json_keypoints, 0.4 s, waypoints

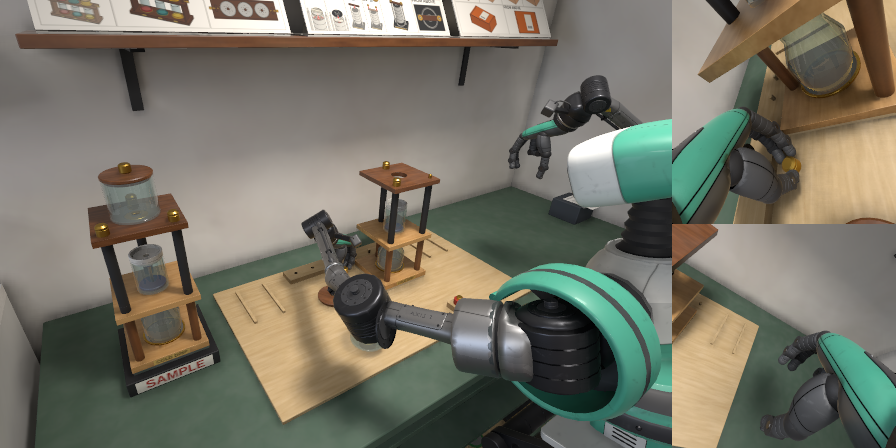R 436 -249 351, 0 0 -100, 98 -17 0, 64, tips 15 7 125, 24 86 125, 7 87 125, -10 40 66, -22 39 59. L 687 132 31, 2 -6 -100, -42 91 -6, 14, tips 15 -32 124, 24 -61 125, 6 -61 125, -10 -40 66, -21 -39 59. Base. Camera -79 665 660, 74 -48 -46, -54 -84 2
{"right": {"points": [436.3, -248.3, 470.6, 394.7, -241.4, 350.6, 477.5, -255.9, 350.5], "thumb": [14.9, 7.4, 124.7], "index": [23.8, 86.4, 125.4], "middle": [6.5, 86.5, 125.4], "ring": [-9.8, 39.8, 65.9], "little": [-21.5, 39.4, 59.1]}, "left": {"points": [684.4, 138.7, 150.8, 680.2, 147.4, 29.9, 694.4, 116.4, 32.1], "thumb": [15.2, -31.7, 124.3], "index": [23.8, -60.8, 125.3], "middle": [6.3, -61.0, 125.3], "ring": [-9.6, -40.5, 65.7], "little": [-21.0, -39.3, 59.3]}, "base": [0.0, 0.0, 0.000]}

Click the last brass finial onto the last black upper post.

{"right": {"points": [436.4, -248.3, 470.5, 394.9, -241.4, 350.6, 477.3, -255.9, 350.5], "thumb": [14.9, 7.7, 124.7], "index": [23.8, 86.2, 125.4], "middle": [6.6, 86.4, 125.4], "ring": [-9.8, 39.8, 66.0], "little": [-21.3, 39.4, 58.4]}, "left": {"points": [660.7, 145.1, 182.4, 659.3, 147.5, 62.0, 668.0, 129.5, 63.3], "thumb": [18.6, -62.6, 110.1], "index": [21.1, -43.7, 118.8], "middle": [5.6, -44.5, 117.4], "ring": [-9.6, -40.5, 60.6], "little": [-20.0, -39.3, 56.0]}}
